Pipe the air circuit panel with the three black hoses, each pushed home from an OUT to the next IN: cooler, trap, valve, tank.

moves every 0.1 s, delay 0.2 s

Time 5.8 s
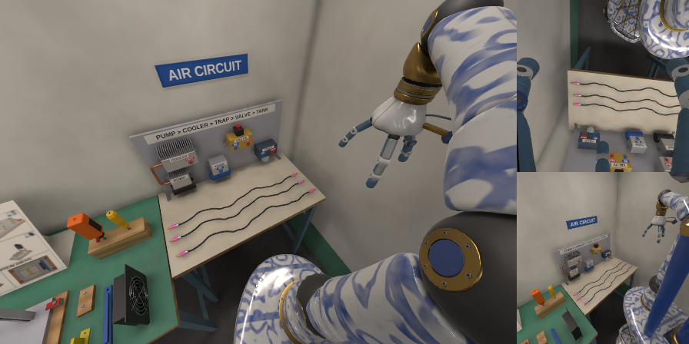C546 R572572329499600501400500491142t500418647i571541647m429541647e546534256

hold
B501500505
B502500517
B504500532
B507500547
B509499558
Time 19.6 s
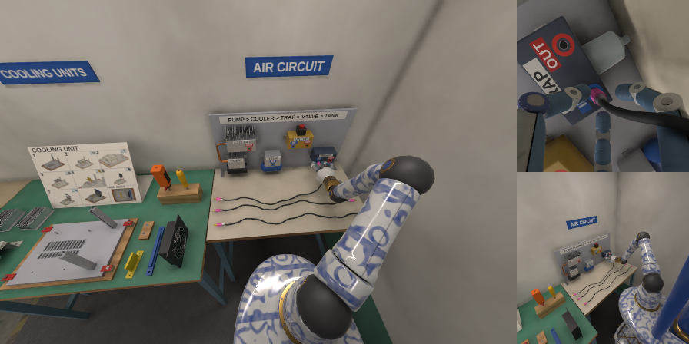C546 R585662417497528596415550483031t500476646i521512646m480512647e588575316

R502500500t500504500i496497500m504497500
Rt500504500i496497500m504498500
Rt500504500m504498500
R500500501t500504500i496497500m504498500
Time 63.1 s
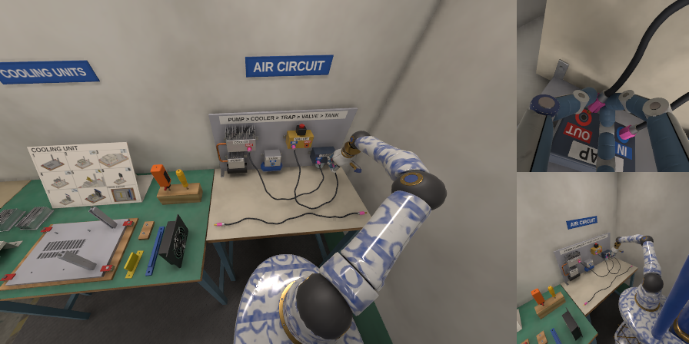C546 R601661415496593536401500489008t500484646i507508642m495509643e598583312

R498500508501500493500
R498499507502500495500
R499498507502500498500
R500499508502500499500t500526485i479484483m519483483
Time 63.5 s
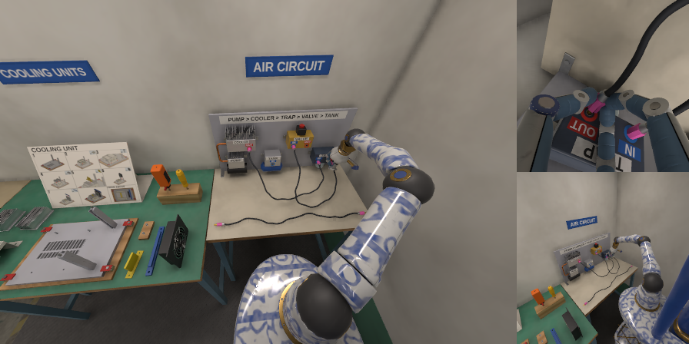C546 R601661419502593537401506489008t500484646i507508643m496509643e594584316

R499499508503500500500t500529482i476483479m521481479
Rt500531480i473481475m523479476
Rm522479475
hold
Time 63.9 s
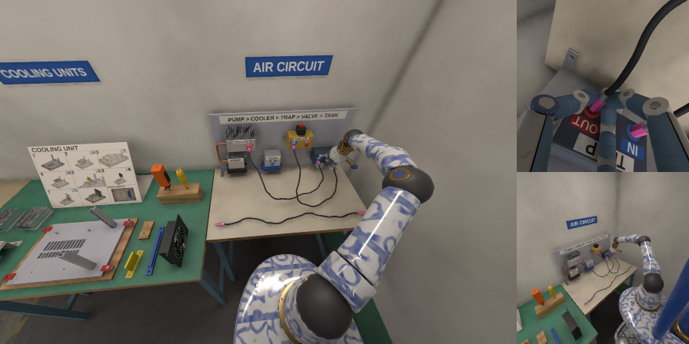C546 R601661421502592540401507489008t500484646i508507643m498509642e594584317

Ri473482476
R499500505501500500500t500524486i478486483m518485483
R499501503508499501500t500509496i492495495m507494495
R499501500515499502500t500499500i500500501m499500500e516493477
R499501498519499502500t500499500i501500500m499501500
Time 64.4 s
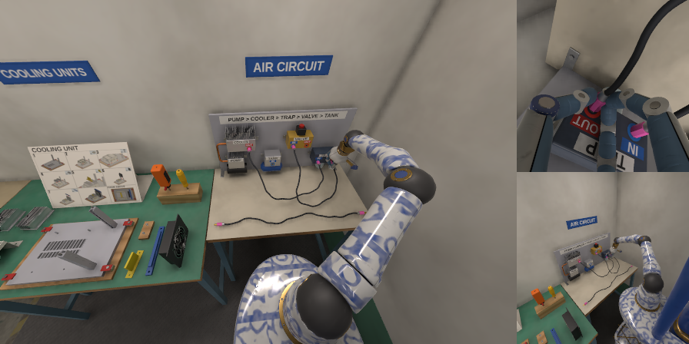C546 R601661421502591542401508489008t500484646i509507643m498509642e595583316

R499502498520498502500t500499500i501500500m499501500
R499503498519498502500t500499499i501500499m498501499
R500503497519499502500t500495499i505502500m493503501
R498504497519498503500t500494499i509504502m488503502
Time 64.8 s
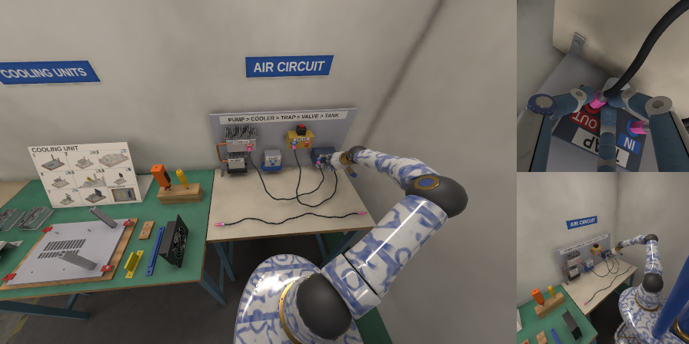C546 R601661420499573568401508489013t500481647i511508644m496510643e601579304

R498503496519498503500t500495500i510504503m488502503
R501502496520498502500t500499500i506502502m490500502
R501500498520499501500m494500502
R501502498520499502500
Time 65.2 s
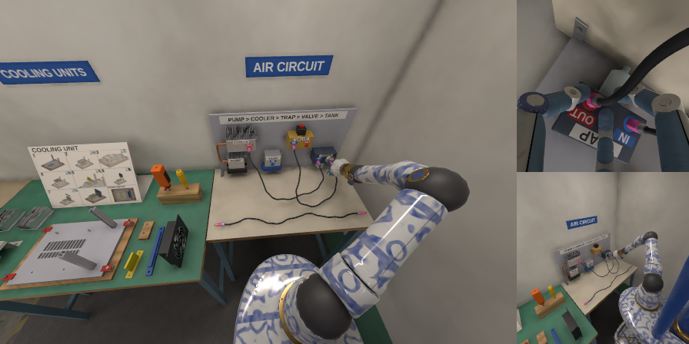C546 R600662419495554584401508489029t500475646i519512646m485512645e596574306

R501502499518499502500i500500501m498500501
R501501499511500501500
R500500500505500500500
R499499500
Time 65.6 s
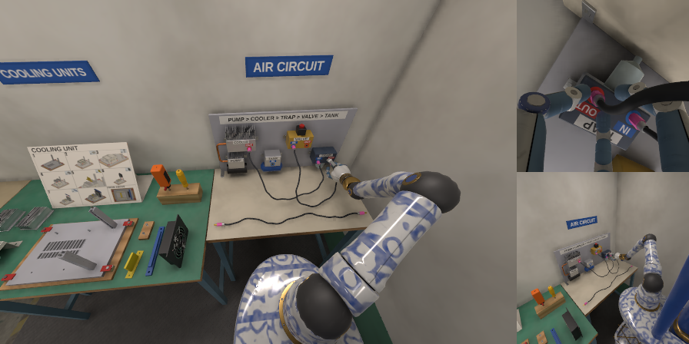C546 R601662419493530595401508490031t500476646i520512646m480512646e598579308

hold
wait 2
R500500501
R499500501
hold
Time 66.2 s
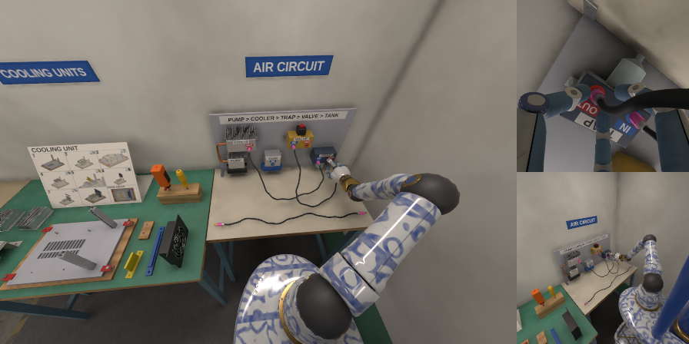C546 R601662419493527596401509490031t500476646i520512647m480512646e599581308

hold
hold
R503500499t500504500i495497500m504497500
R505501498499499500500e505502495
Rt500504500i495497500m504497500
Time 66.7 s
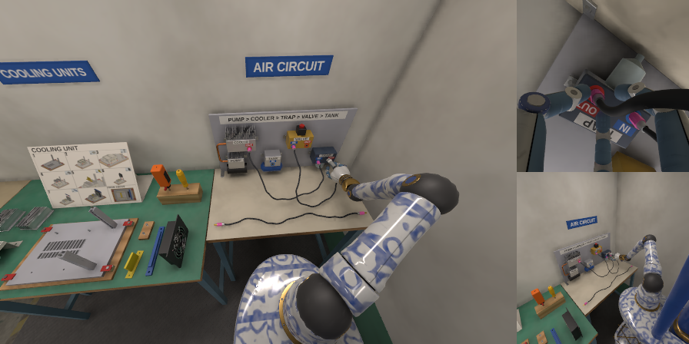C546 R601662419493527596401509490031t500476646i520512647m480512646e599581308

Rt500504500i495497500m504498500
Rt500504500i495497500m504498500
R500499501t500504500i495497500m504498500
Rt500504500i495497499m504497500
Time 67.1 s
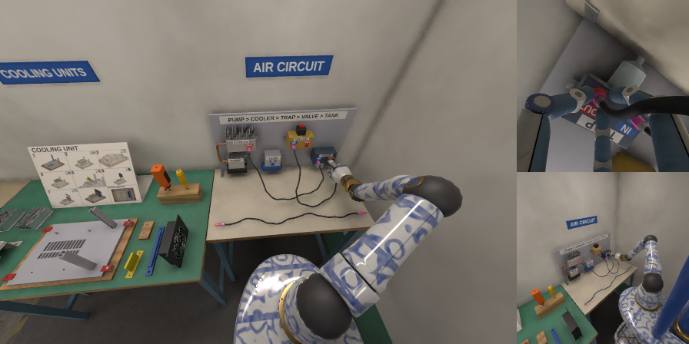C546 R602662418492528596401509489019t500482646i514508647m485509647e601582307

R499500501t500499500i497498500m504497500
Rt500504498i493496496m506496497
R500500502t500514492i481489487m517490488
Rt500524487i472484478m527485479
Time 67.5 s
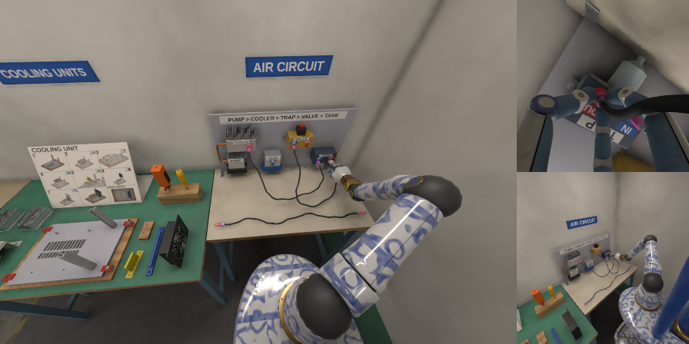C546 R602662419492528596401509489013t500483647i511506648m488507647e601582307

R500499503
R500499505t500524486i471483476m528484478
R499498509
R499498513
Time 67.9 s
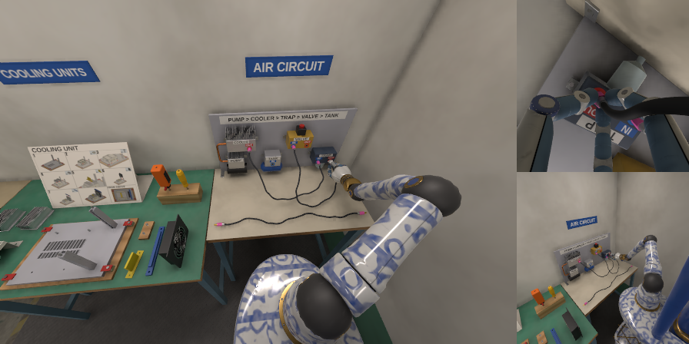C546 R602662419492528596401509489009t500486646i510506646m490507646e600582308

R499498516m527483478
R499498518
R499499517
R498499517
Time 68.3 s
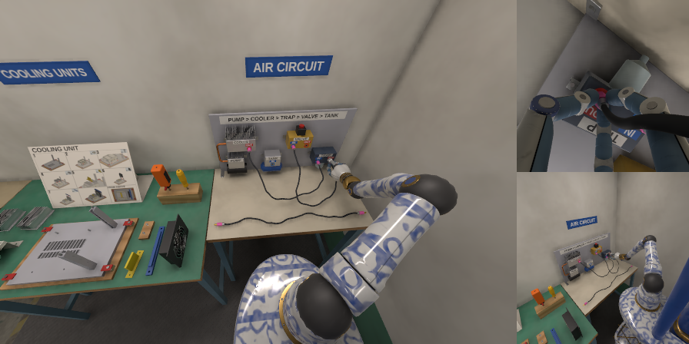C546 R602661422492528596401508489009t500487645i510507646m490508645e600582309

hold
R499500511
R499500506
R500500502
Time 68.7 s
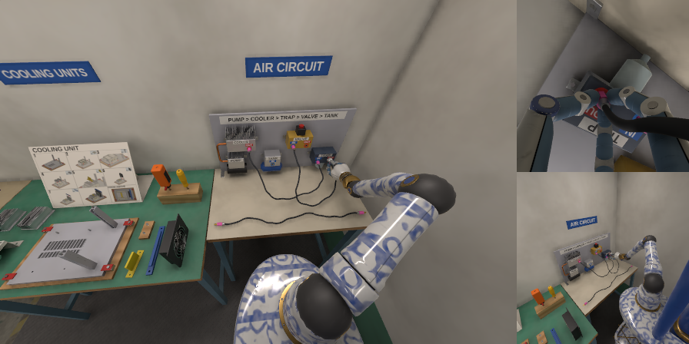C546 R602661423492528596401508489009t500487644i511507646m491508644e600582310

R500500500
R499500500
hold
hold
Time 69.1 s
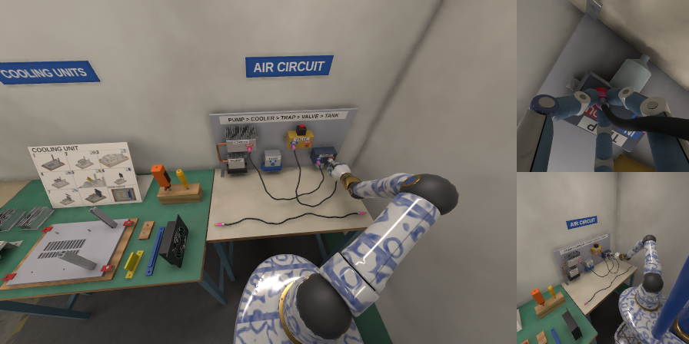C546 R602661421492528596401509489009t500486645i511506646m491507645e600582308

Rt500511494i483490490m514491491
R500500501t500500499i499500500m501500500
Rt500499500i501500500m499500500
R500500500t500499500i501501500m499501500
R500500496496500500500t500499500i501501499m499501499
R501499491492501499500t500498500i502501500m498501500
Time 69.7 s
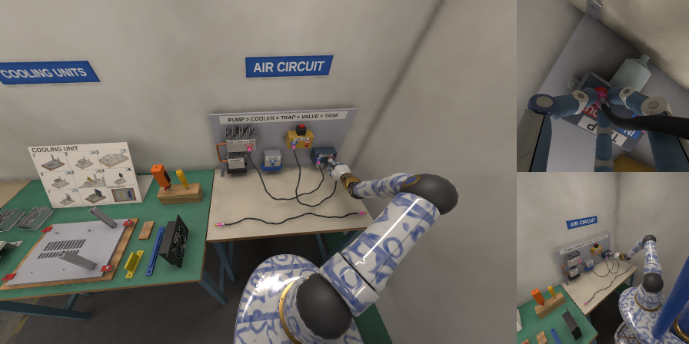C546 R602661421492528596401509489013t500484645i512507647m489508645e600582308

R501496483487501498500t500490500i510505499m491504500
R502493477484502499500t500490501i509505500m490504501e489470484
R502487475486507503500t500494501
R502481475490512506500
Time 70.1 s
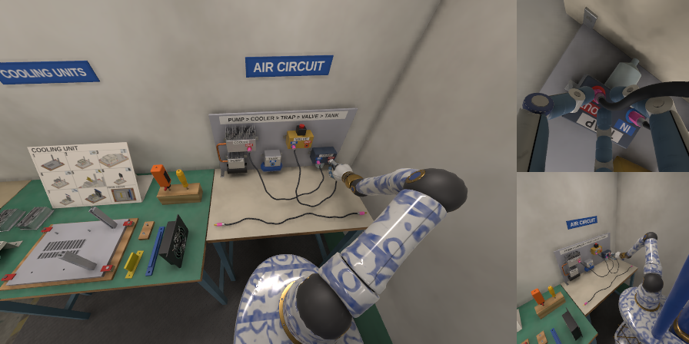C546 R602661415494542591401509489025t500478645i517510647m484511645e597575306

R501474478491514507500
R502469480491514508500
R503466482492515508500
R503466484492515507500
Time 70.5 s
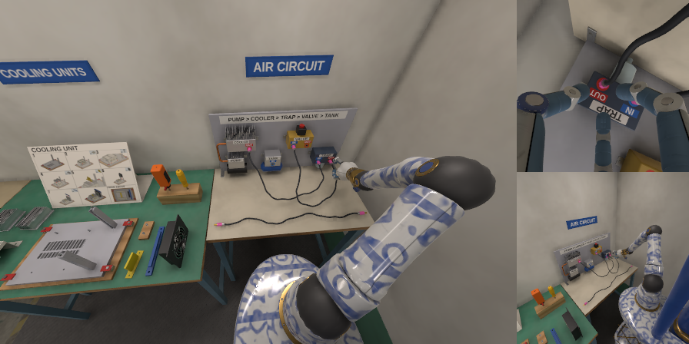C546 R604650404506557582400498509035t500475646i522513647m478513646e586556296

R501467485491515507500
R503468485491516507500
R504473485492516507500
R504480484492516506500
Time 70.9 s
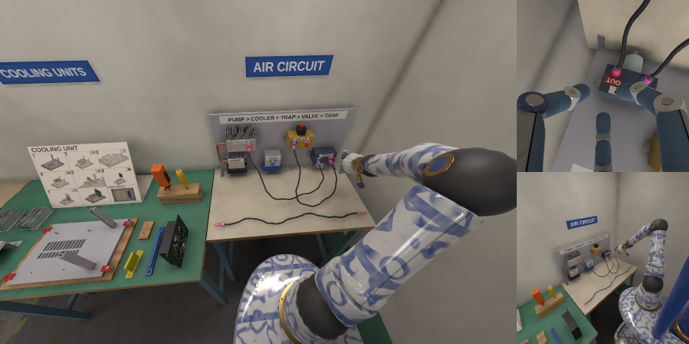C546 R605636396517567572406490532035t500475646i522513647m478513646e576546287

R506487484491516506500
R506493484491516506500
R507500483492516505500
R507505483492516505500
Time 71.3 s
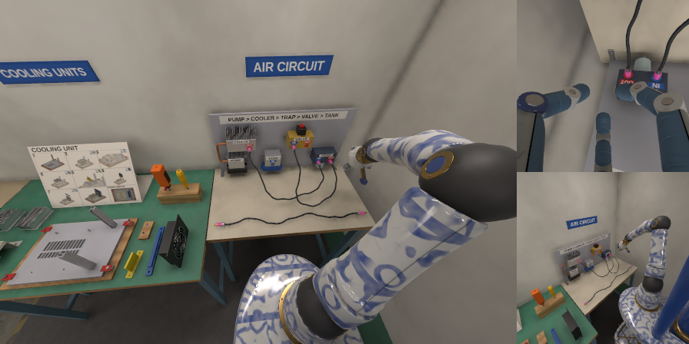C546 R608630388526578557418487555035t500475646i522513647m478513646e569542285

R508511483492516505500
R509515483492516504500
R510520482492517504500
R510523481492517503500
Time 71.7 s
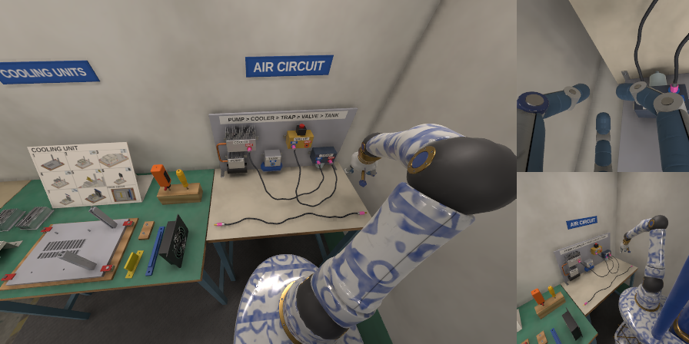C546 R611634381531585543432488573035t500475646i522513647m478513646e567542287

R511526481492517503500
R510529481492517503500
R510530481493517503500
R511530481493517503500
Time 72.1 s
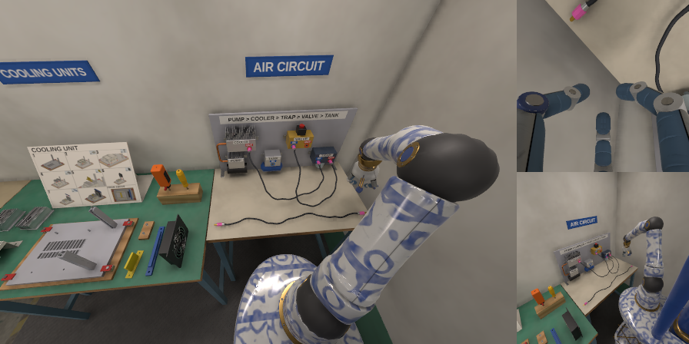C546 R616646371535591521457496590035t500475646i522513647m478513646e569545294

R511529481493518502500
R511529482494517502500
R509525484495515502500
R507520487496512502500
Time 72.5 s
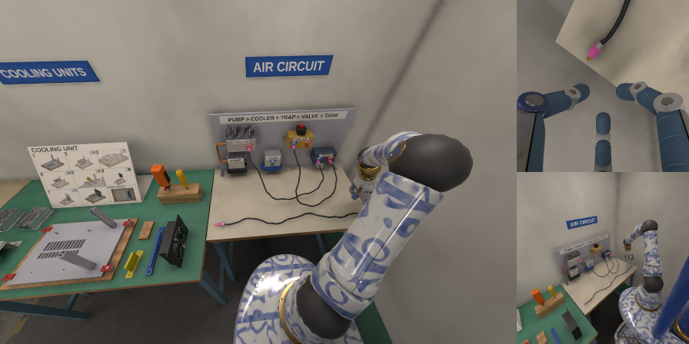C546 R620658364535594505479503598035t500475646i522513647m478513646e571550300

R505515491497509501500
R504509494498506500500
hold
R500501499
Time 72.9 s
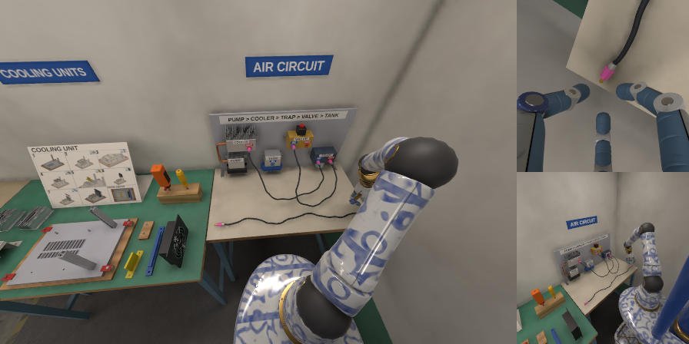C546 R624667358533594493496508600035t500475646i522513647m478513646e575555306

hold
hold
R500510501500498500500
R499520502500496500500
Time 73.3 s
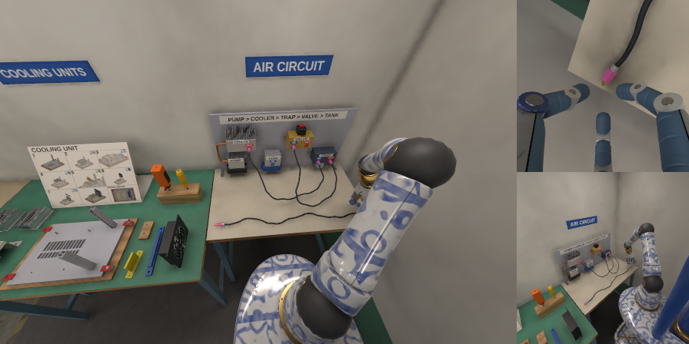C546 R624667358533594493496508600035t500475646i522513647m478513646e575556306

R499526502500496500500
R500526501t500502501i497498500m501499501
R500521500500499500500t500504501i495497500m503498501
R500513500t500505500m504497500
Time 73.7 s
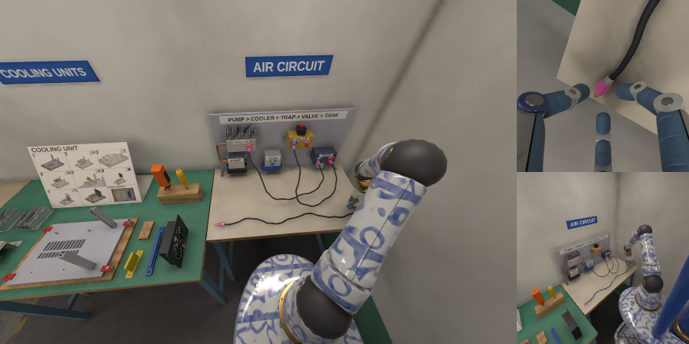C546 R623676358533594495492509599035t500475646i522513647m478513646e577559310

R500506500t500506500i496497500m505497500
R501505499t500506500i498499501m505497500
Rt500505500i499499502m505497500
R501503499t500500499i504502502m505497499
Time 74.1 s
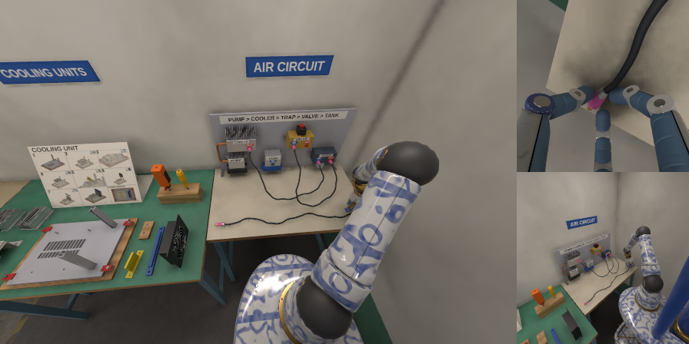C546 R623681359533594495491509599021t500481647i513508645m482510647e578562313

R501504500t500503499i503501502m502499499
Rt500511495i495496497m509494495
R501504500t500519491i487491492m517489489
R501503500t500523487i481488487m522486484
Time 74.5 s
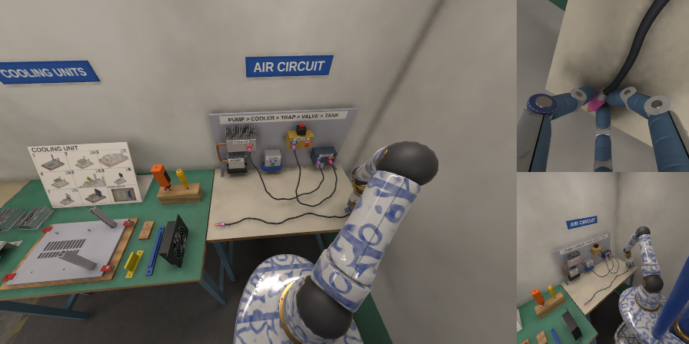C546 R623681359533594495491509599015t500482647i510507644m487508646e578562313

R501497500i483487488m518486487
R501491501t500521489i486487489m511486491
R500482500t500520490i490488492m508487493
R500479500t500517492i494489495m503489496
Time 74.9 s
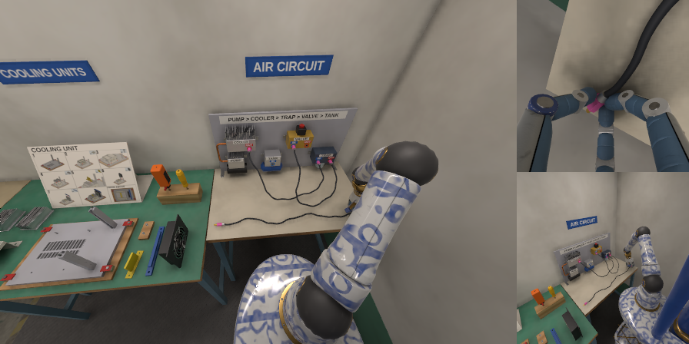C546 R623681358533594494491509599008t500483646i506507642m494508643e578562313

R500486500
R500495500i494488494m503488496
Rt500516493i491492494m510490493
hold
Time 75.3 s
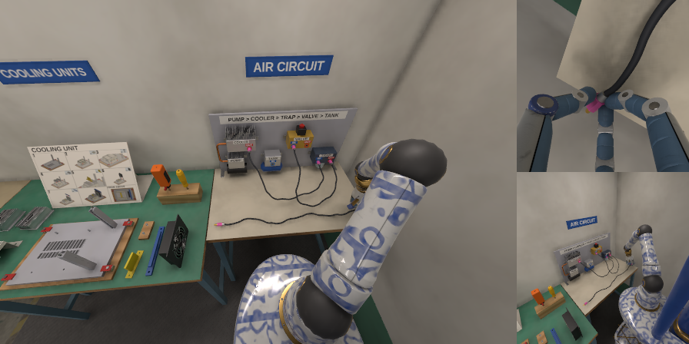C546 R623674358533594495491509599009t500483647i507507643m493508643e577559310

R500499500500499500500t500519490i488490491m513489490
R499492500500495501500t500523487i483487487m517486486
R496485502501491501500t500524487i482486486m518485485
R490482506501487500500t500524487
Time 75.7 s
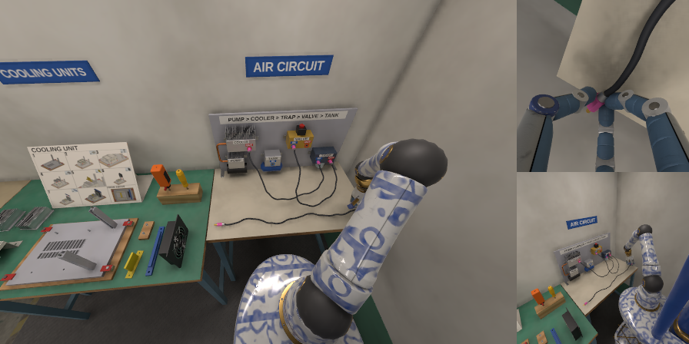C546 R623673359533594495490509599008t500483647i507507643m494508643e576558309

R483482511501484500500
R479483514501483501500e496489488
R478485514501482501500
R478485515501482501500t500525486i480485484m519483483
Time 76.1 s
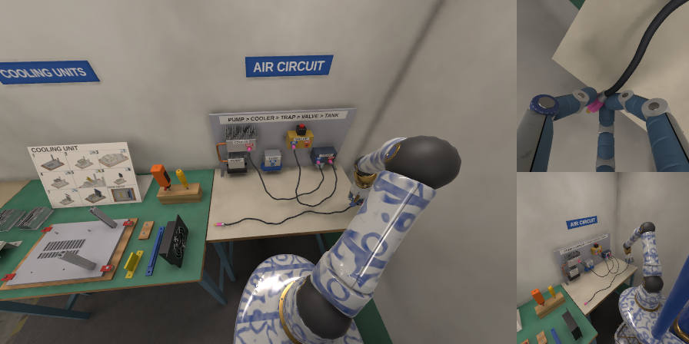C546 R618666362533594504469507595008t500484647i506507643m495508643e574553304

R477485516501483501500t500524487i482486486m518484485
R477485515501483501500
R477485515501482501500
R476486516501482501500
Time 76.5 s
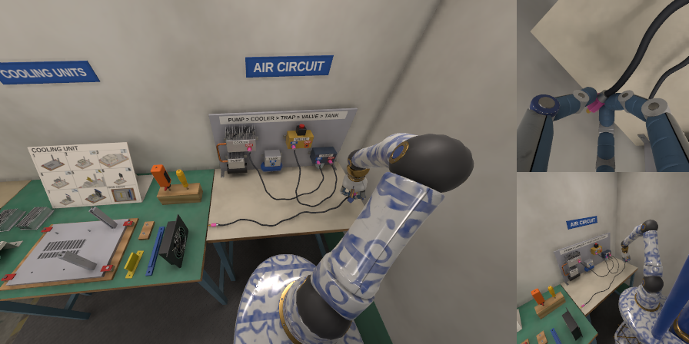C546 R606658370529595515442505581008t500484647i506507643m495509643e571549299

R477486516501483501500
R477486516501483501500
R477486516502483501500
R477485516502483501500
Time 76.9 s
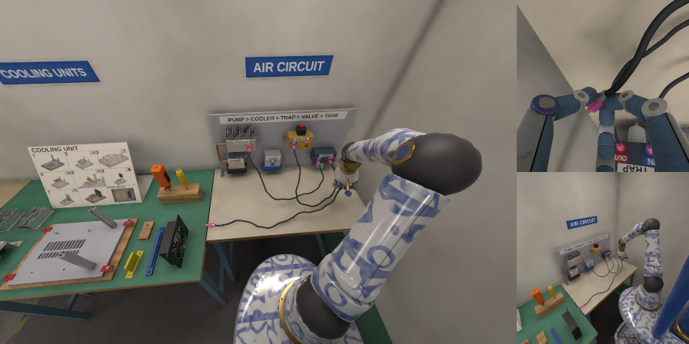C546 R597653376524595522425504566008t500484647i506507643m495509644e570547297

R477485516501483501500
R477486516501482501500
R477486516501482501500
R477485516501483501500
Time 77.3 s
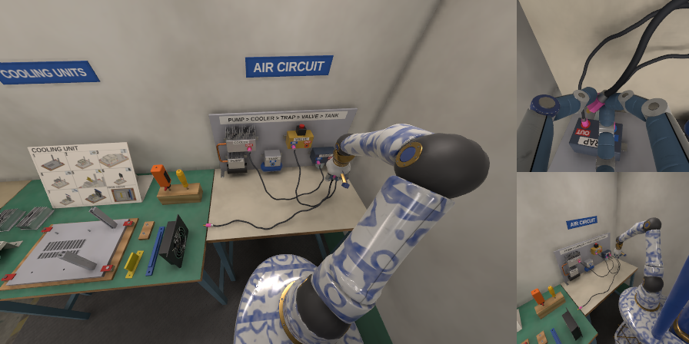C546 R587646384517594529410502544008t500484647i506507643m495509644e569546295

R477485517502483501500
R477486518502482501500
R477486518501482501500
R477486519501483501500
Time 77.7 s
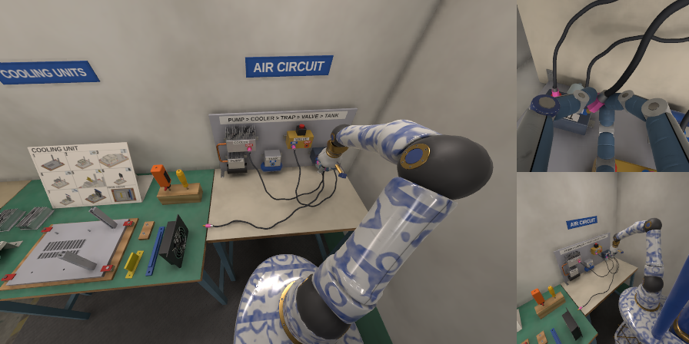C546 R576640391507594534402501518008t500484647i506507643m495509644e571547295

R478487521501483501500e511511510
R482489522501486500500e510513513
R488493522501490500500
R492496519501494501500
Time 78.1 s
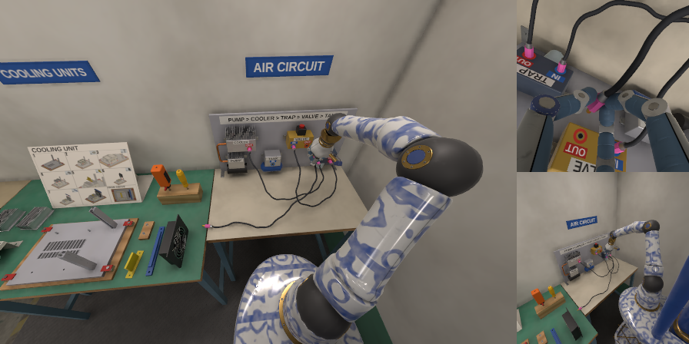C546 R565634401497593536400500490008t500484647i506508643m495508643e575552300

R497499514501497501500t500525486i481484484m519483483
R500500507t500528483i478482480m522481479
Rt500530480i475481476m525480475
Rt500531479i474480475m526479473
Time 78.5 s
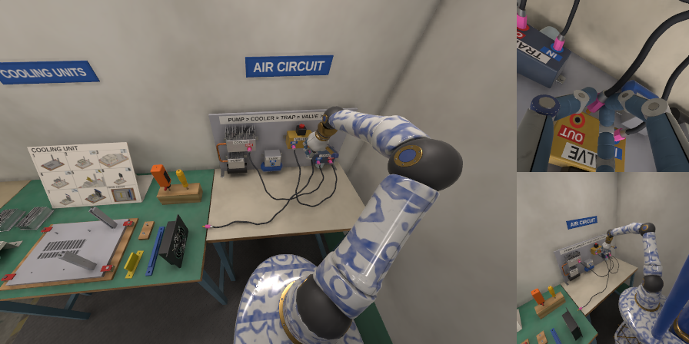C546 R563633407494593536401500484008t500484647i506507643m495508643e577556305

hold
Rm526479474
hold
R500499500
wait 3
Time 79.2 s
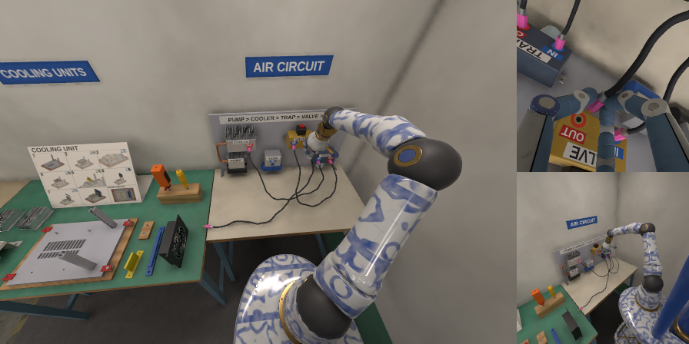C546 R563633407494593537401500484007t500484646i506507643m495509643e577555305

R500499507500501499500
R499498515
R498499516
R499500512
R500500508500501504500t500529482i476481478m524481477
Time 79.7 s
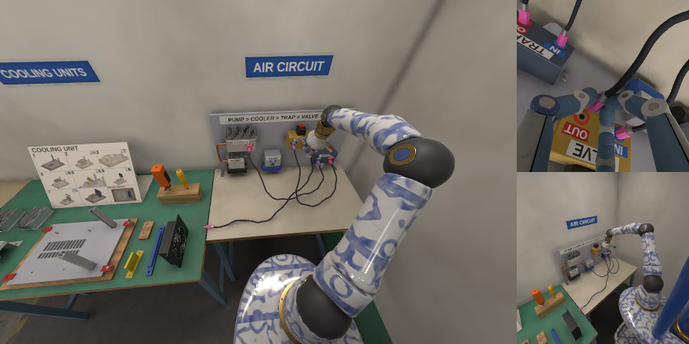C546 R563632411495593537401500485007t500484646i506507643m495509643e576558309

R500499508500501507500t500523487i482485485m518484484
R500499507501500505500i483485486m517484485
R500499507502500502500
R499499507503500500500t500526485i479483482m520482482
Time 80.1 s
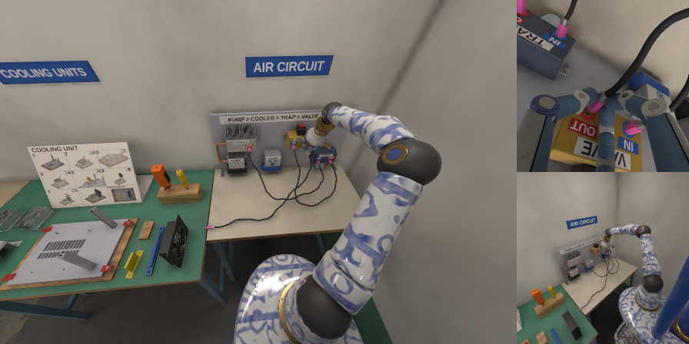C546 R562632415489592536401494486008t500484647i506507643m496509643e578561312

R499500508503500500500t500528482i476481478m523481478
Rt500531480i473480474m525479474
hold
hold
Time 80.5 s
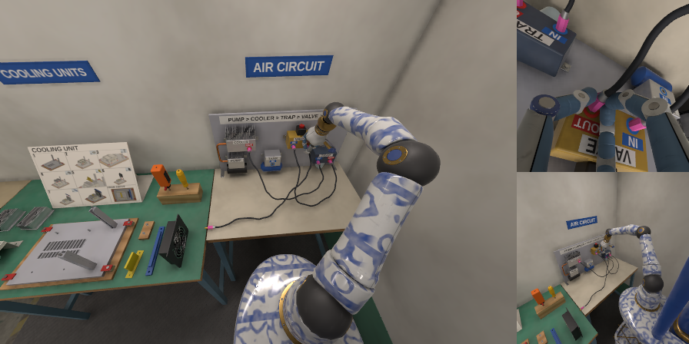C546 R562632417489591539401494486008t500484647i507507643m496509643e578562313

R499500502509500501500t500517491i485489489m514488489
R499501499517500501500t500499500i499500500m501500500
R500501498520501501500i501500500m499500500
R499502498519501502500t500499500i501500500m499501500
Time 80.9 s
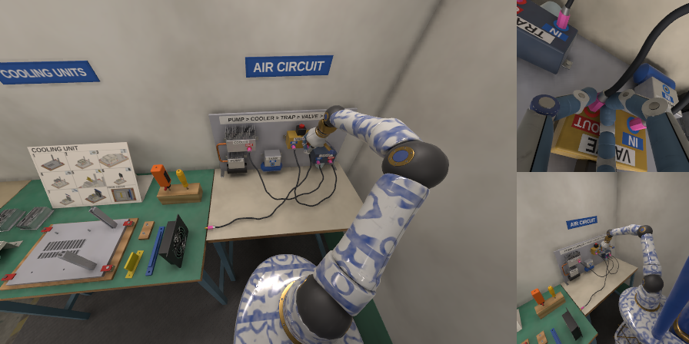C546 R562632417488588547401494486008t500484647i507508643m496509643e579560310

R499503497519501502500t500499500i501500500m498501500
R500503497519501502500t500498499i502501500
R499503497519501502500t500494499i509503501m490503501
R499503497519501502500t500493499i512504502m488502502
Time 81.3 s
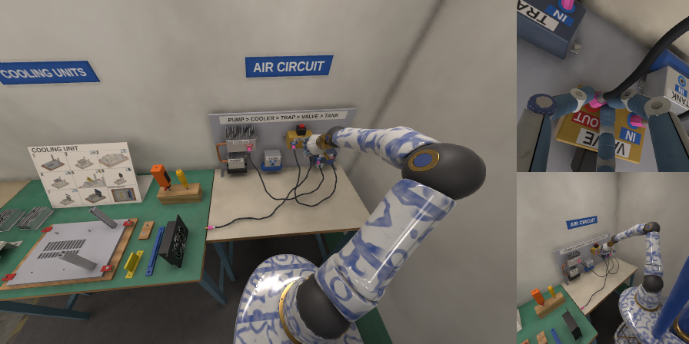C546 R562632416487568573401496487014t500480647i510509644m494510644e579553298

R499502497519501502500t500497500i509503502m489502502
R499502497519501502500m493501502
R500502498519501502500i501500501m496500501
R500502499518502501500i501500501
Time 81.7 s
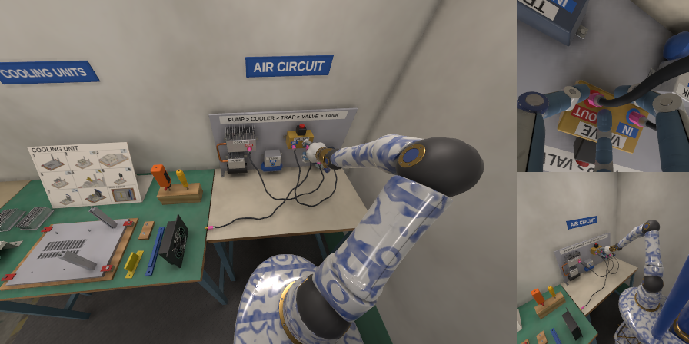C546 R562633415487547587401497487030t500475646i520512645m483512646e574550299

R500500499512501501500
Rm499500500
R500499500501500500500
hold
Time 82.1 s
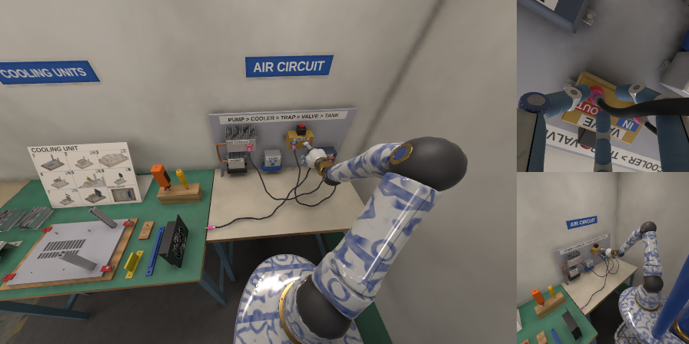C546 R562633415488528595401497488032t500476646i521512646m480512646e575553303

hold
R502501499t500503500i498498500m502499500
R503501499t500505500i496497500m504498500
R502501500
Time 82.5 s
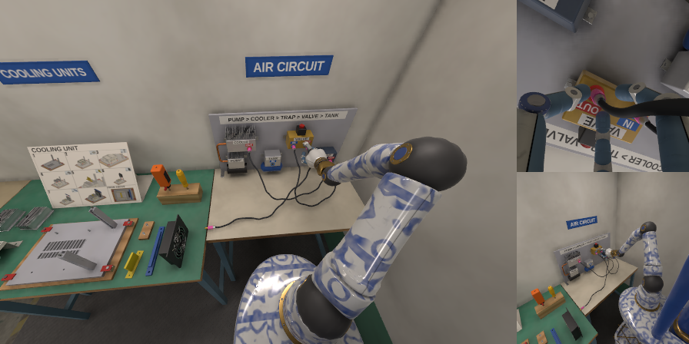C546 R563633415488527595401498488031t500476646i521512647m480512646e575553303

Rt500505500i496498500m504498500
R500500501t500505500i496498500m504497500
Rt500505500i496498500m504497500
R500500501t500505500i496497500m504497500
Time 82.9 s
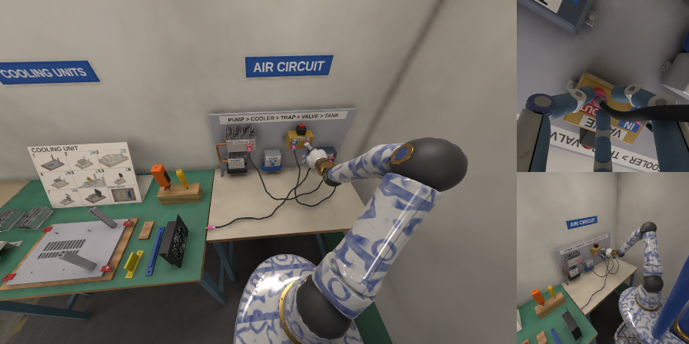C546 R563633415488527595401498488021t500482647i517509647m484510647e575553303

Rt500499500i496497500m504498500
R499500501i495497500m501500500
R499500502i495498500
Rt500507498i494497497m507496497
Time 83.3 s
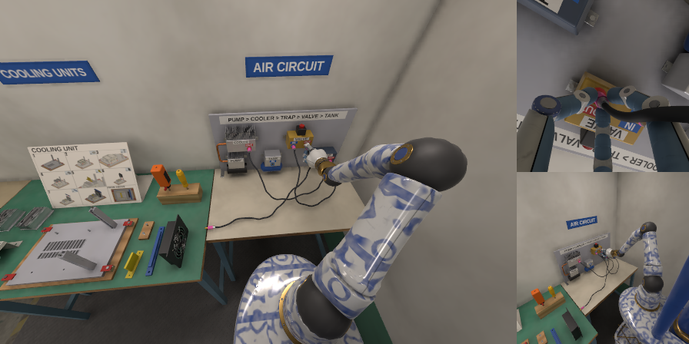C546 R563633415488527595401498488014t500484647i512507647m487508647e575554303

R500499502t500515493i486492490m516490490
R500498505t500521489i478488483m524486484
R500498508i477487483m523485483
R500498511t500521488i475486480m524483481
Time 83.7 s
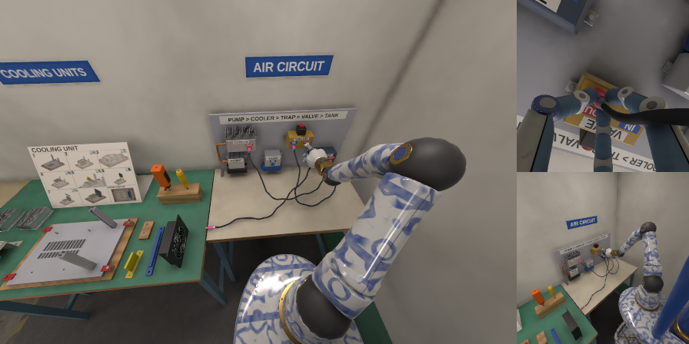C546 R563633416488528595401497488011t500485646i511506646m489507646e575554304

R499498515t500522487i472484478m526481479
R499498518t500524486i471484477m528481477
R499499516
R499499516500500500500m527481478
